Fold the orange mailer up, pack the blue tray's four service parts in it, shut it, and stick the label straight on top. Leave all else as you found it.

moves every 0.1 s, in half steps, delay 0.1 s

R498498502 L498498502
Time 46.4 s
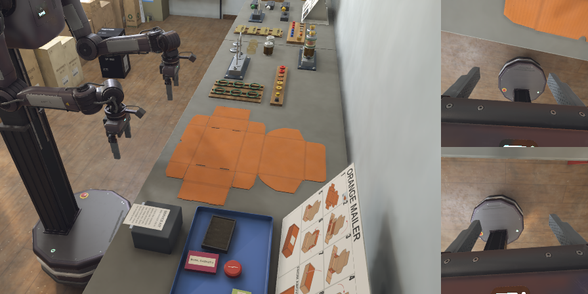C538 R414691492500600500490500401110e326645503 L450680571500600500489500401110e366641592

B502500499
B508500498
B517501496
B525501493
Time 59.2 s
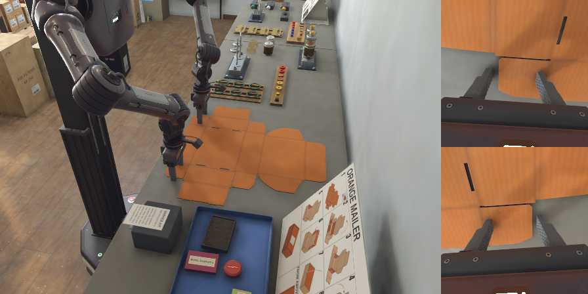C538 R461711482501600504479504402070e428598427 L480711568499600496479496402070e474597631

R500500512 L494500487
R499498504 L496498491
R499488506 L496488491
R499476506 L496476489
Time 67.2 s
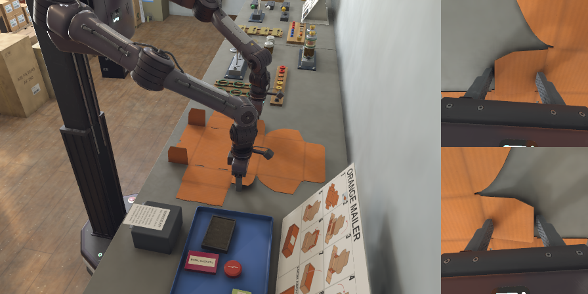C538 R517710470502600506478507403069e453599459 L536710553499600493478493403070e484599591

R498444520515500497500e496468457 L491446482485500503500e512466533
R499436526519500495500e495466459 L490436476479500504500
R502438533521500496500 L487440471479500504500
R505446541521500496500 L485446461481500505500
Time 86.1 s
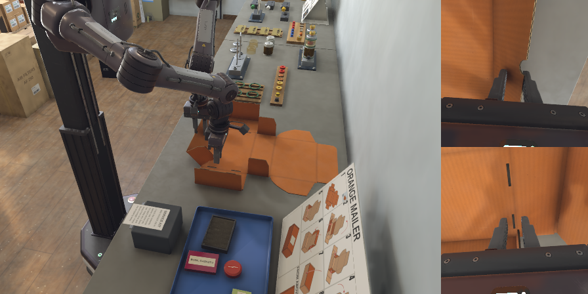C538 R500700486498600500478500403025e449595447 L480703529503600499403503522025e487587587

R604504478499500492500e537496574
R578508484499500496500e527500576
R562510485499500496500e524504580
R557508486499500496500e518510591
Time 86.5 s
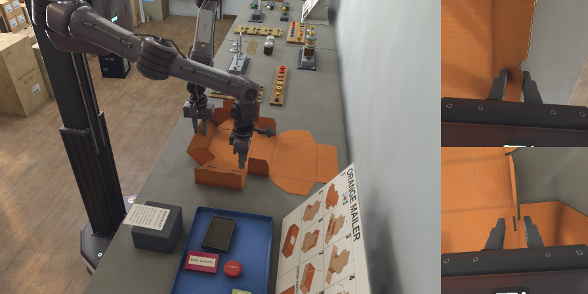C538 R522702481504600499478500403029e457595467 L480703529504600499403504523024e487587587

R539502489e510510569
R515498497e501504529
Re499500506
hold
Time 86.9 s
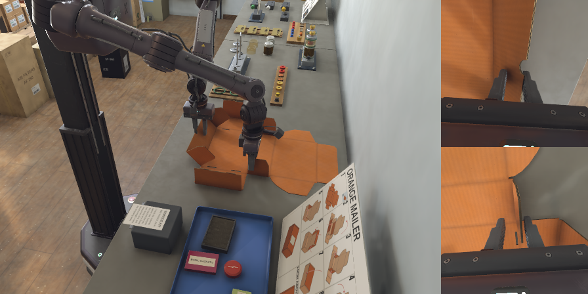C538 R527702481505600499478500403029e459596476 L480703529504600499403504522024e487588587

R501502496500500498510 L491534503502500513535
hold
hold
hold
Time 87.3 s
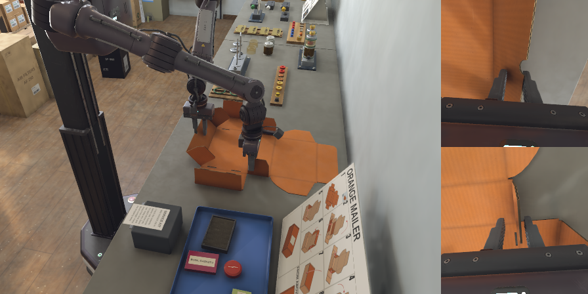C538 R527702480506600499478500402037e459596475 L480703529504600499403504522027e487588587

hold
hold
R487488502 L489490502
R485450503 L491468503e506478501
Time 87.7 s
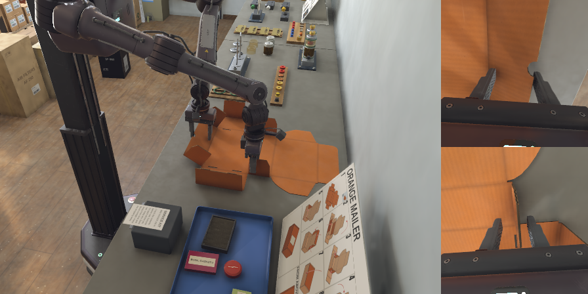C538 R528702480505600499478500403039e459595472 L479707529499600500403499522059e486590587

R486408501500500502500 L496442501e509462506
R467402504501500504500e494448434 L500430500e510458512
R437424513501500508500e482462430 L506432499500500500540e506460509
R407454518502500513500e475478435 L524446492500500500540
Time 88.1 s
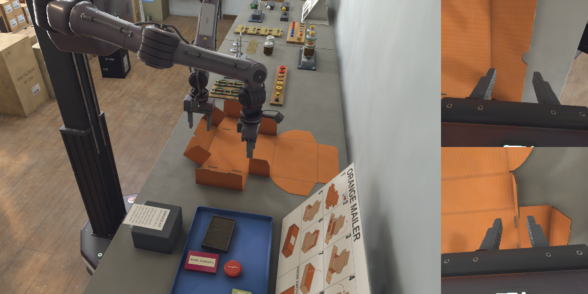C538 R523685481504600499478500403039e458585460 L479695530499600500403499522059e488583589

R388480522503500515500e472492442 L545464486500500500540
R380492525503502515500e472500450 L558480480500500500540
R378494525503502515500e473502457 L563494479500500498534
R378494525505500517500 L558512480
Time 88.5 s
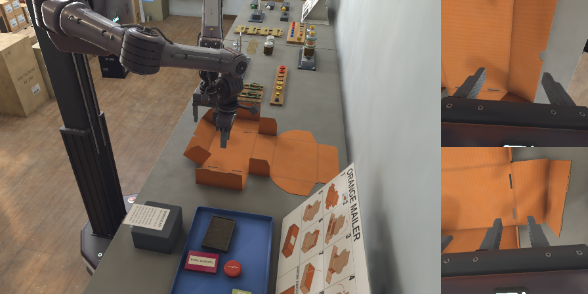C538 R496680486493600501477500403039e449581442 L492688525499600500403499522099e489577587

R380496525505500517500 L548530484
R392516523503500515500 L530550491
R411538520502500513500 L510560500
R447532515501500508500 L500542502
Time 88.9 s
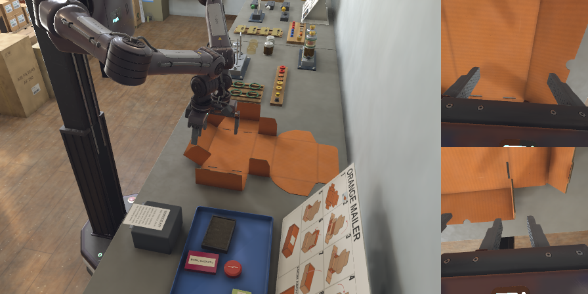C538 R474683491483598504477500403039e444586436 L499698523499600500403499522110e487584581

R481512507
hold
hold
hold
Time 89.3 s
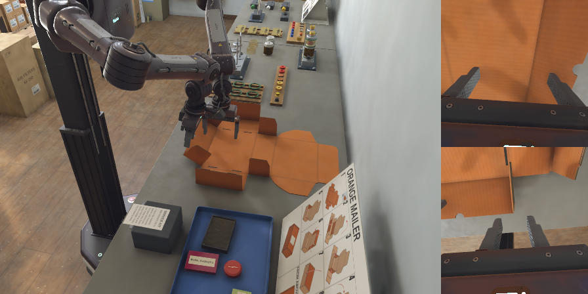C538 R471685492481598504477500403039e443587436 L499700523499600500403499522110e486585581

hold
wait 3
B502500500
B510501500
B520503500
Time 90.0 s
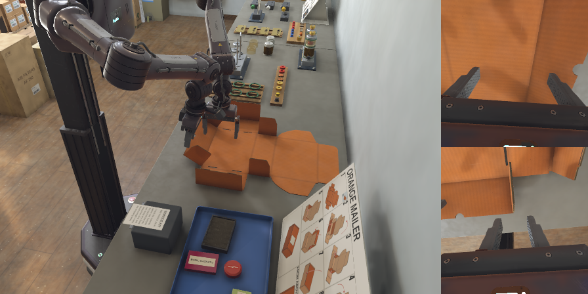C538 R472685492481598504477500403039e444587436 L500700523500600500403500522110e487585581

B526504501
L506504503500500500500 B524503501
B515502501
hold
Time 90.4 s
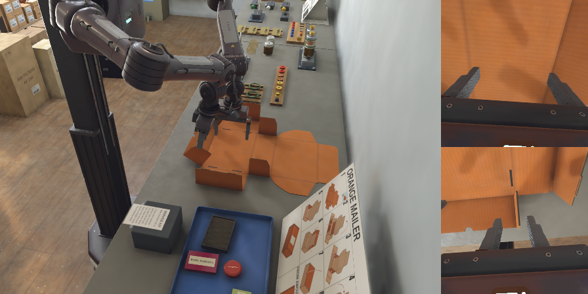C538 R484685491481598504477500403039e454587435 L511701522499600500403499522110e496585580

hold
hold
hold
hold
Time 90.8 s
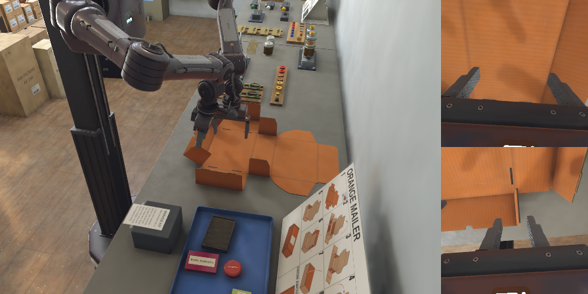C538 R481684491482598504477500403039e454587435 L509699522500600500403500522110e498585581

hold
hold
hold
hold
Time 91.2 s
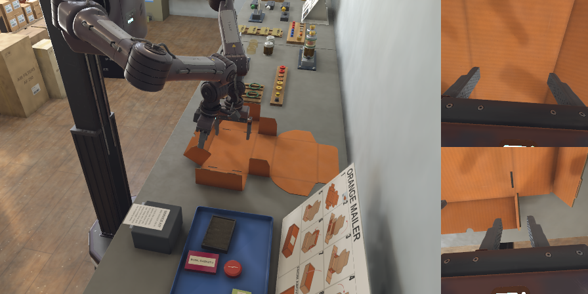C538 R483685491481598504477500403039e455587435 L511700522500600500403500522110e498585580

hold
R481500503499500494500 L503534496
R469508503498500489497 L512568490
R477526502499500492500 L507560493
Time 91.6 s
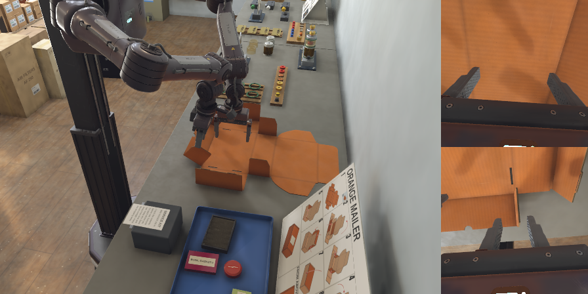C538 R479685491485599503477500403039e452587433 L511708521500600500403500522110e495591576

R491540503 L502534498
R497538504 L500516502
R499528504498500500497
R502516502
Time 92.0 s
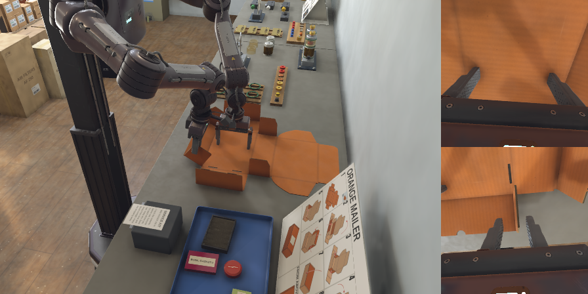C538 R478693491487599503477500403033e452591434 L512711520500600500403500522110e494593574

R500506500500500500497
hold
R498498500500500500497
R500498502
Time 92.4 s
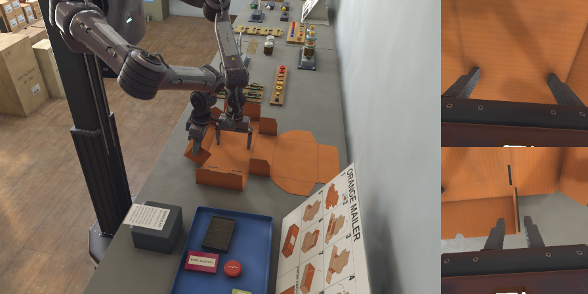C538 R478694491487599503478500403027e452592434 L512711520500600500403500522110e494593574

R502498502500500500497
hold
R500498502500500500497
hold
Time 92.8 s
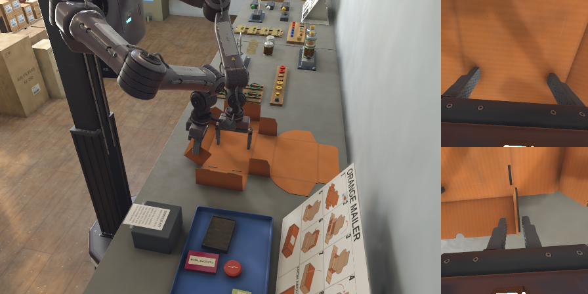C538 R478694491487599503478500403021e452592434 L512711520500600500403500522110e494593574

R500498500500500500497
R500500500
R500500502500500500497
hold
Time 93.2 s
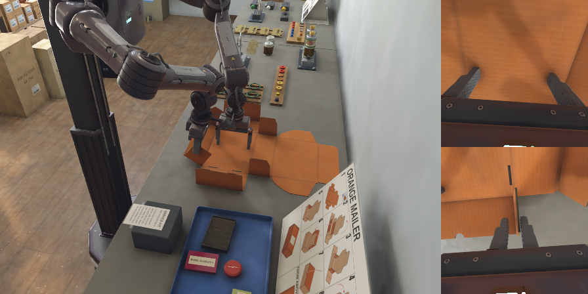C538 R478694491487599503478500403015e452592434 L512711520500600500403500522110e494593574

R498498502500500500497
hold
R500500500500500500497
hold
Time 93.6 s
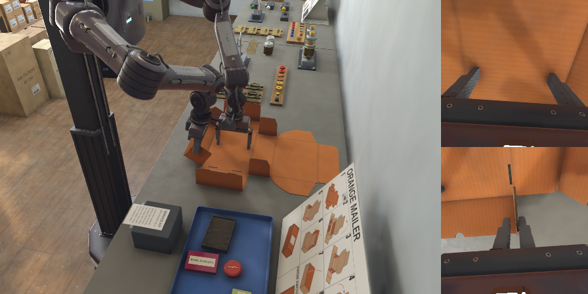C538 R478694491487599503478500403009e452592434 L512711520500600500403500522110e494593574

R500500500500500500497
hold
R502498502500500500497
R506498501499500504500
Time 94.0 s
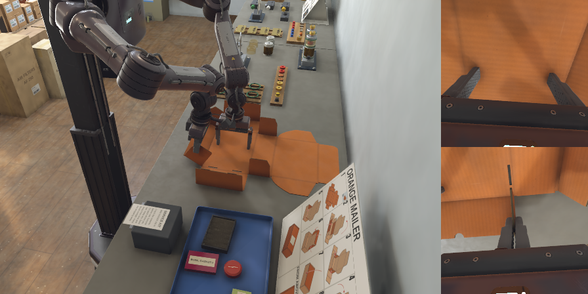C538 R478694491487599503478500403002e452592434 L512711520500600500403500522110e494593574

R514498501501500508500
R534500494503500509507
R553504489501500504500
R563512489499502496500e524494527
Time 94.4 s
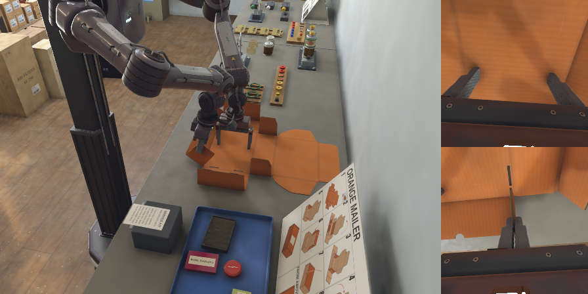C538 R482694490479598505479500402002e454592437 L513711520500600500402500522110e494593574

R565522489496504487500
R561532491495506481507
R544534494495504481500
R529534495497502483500
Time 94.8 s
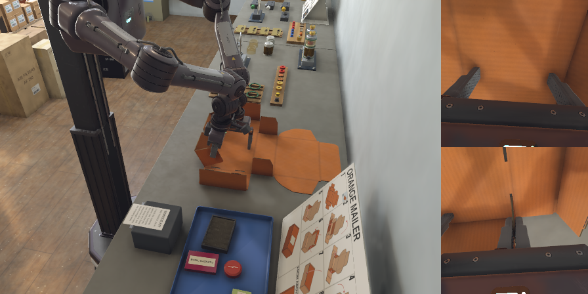C538 R494697487484599504478500402003e458591442 L513711520500600500402500522109e494593574

R521532498496502487500 L493504505500502500497
R510522500497502491500 L493462505
L491414504e522440526
R495508503 L493386505e523424533
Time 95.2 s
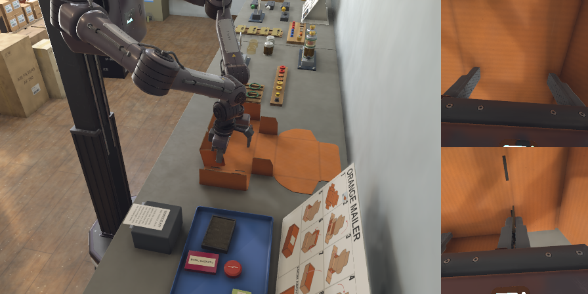C538 R498701486491600503478501403003e458593442 L512705520500600500403500523106e495591576

L480392509500500500497e516432533
L446424519
L414466527502500502497
L410514528
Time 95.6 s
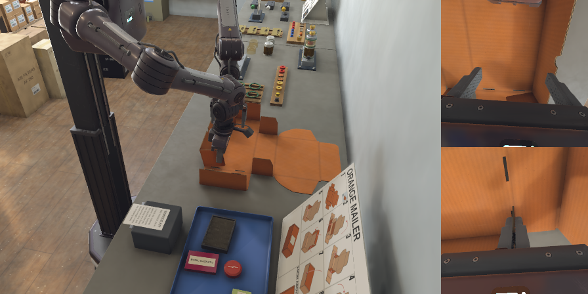C538 R498701486492600502478500403002e458593442 L501686524500600500403500523100e500577586

L423552523500500502497
L455584514e492552488
L485596505500500502497e488554476
L496562501
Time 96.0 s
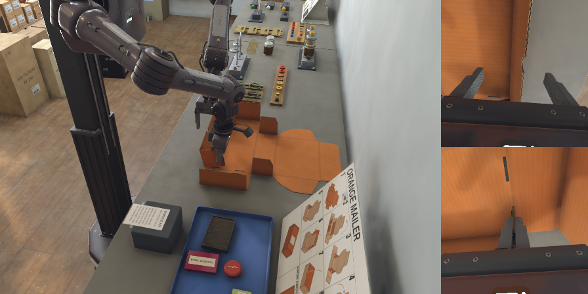C538 R498701486492600502478500403002e458593442 L491702527499600500403499523094e498587585

L498520502500500500497
hold
L498498502500500500497
hold
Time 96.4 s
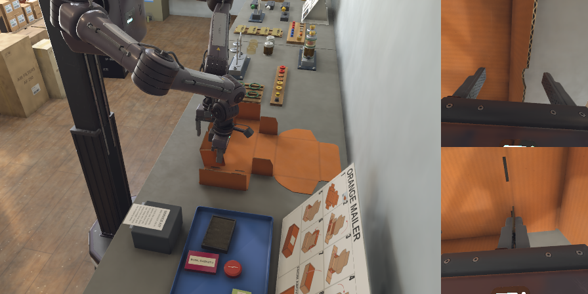C538 R498701486492600502478500403002e458593442 L490705527498600500403498523088e497589584

L500498502500500500497
hold
L498500502500500500497
hold
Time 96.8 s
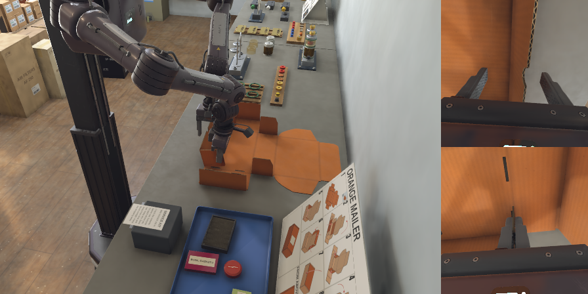C538 R498701486492600502478500403002e458593442 L491705527498600500403498523082e497588584

L498500502500500500497
hold
R493506503500500500490 L500498502500500500460
L504498501500498498460
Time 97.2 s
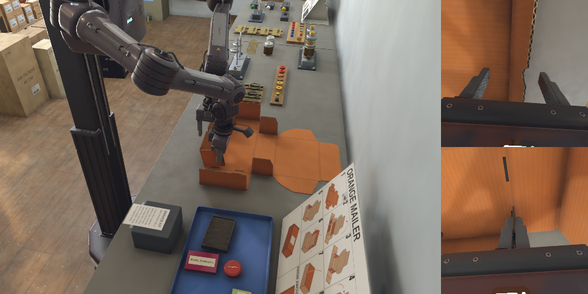C538 R498701486492600502478500403002e458593442 L491705527498600501403498523065e497589584

L508498499500494498460
L506500499500494500460
L502500500500498500461
hold
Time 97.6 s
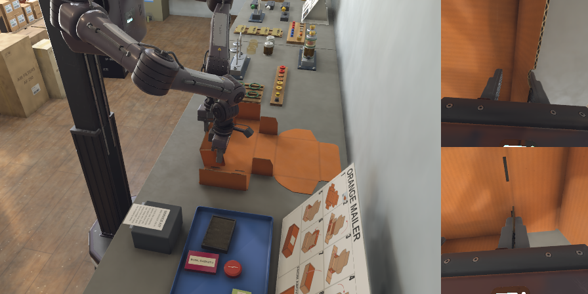C538 R498701486492600502478500403002e458593442 L492705526499600501402498519031e497589584

hold
hold
R501498506501498492519
hold
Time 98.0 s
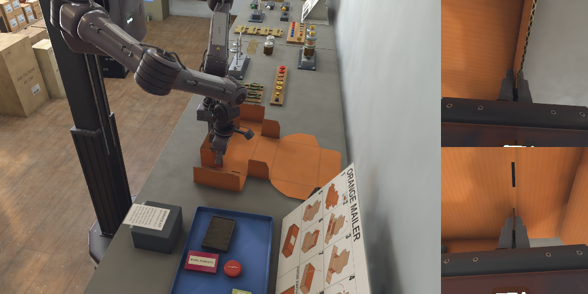C538 R497703486488599502477499403002e459594444 L492704526502600499402502522004e497588584

hold
hold
hold
hold
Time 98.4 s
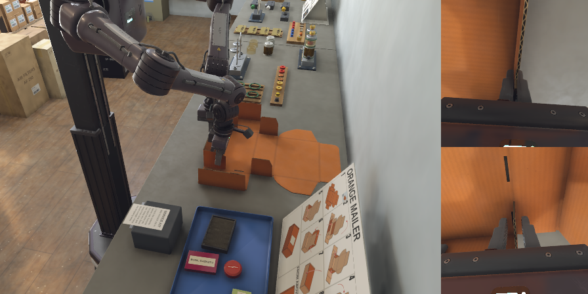C538 R498702487491600502478500402022e458594442 L492705526500600501402499520003e497589584

R500498502500500498513
R531492495499500496500 L497506504498500502500
R574486487498498489495 L497514504
R594486485496496487500 L497516504
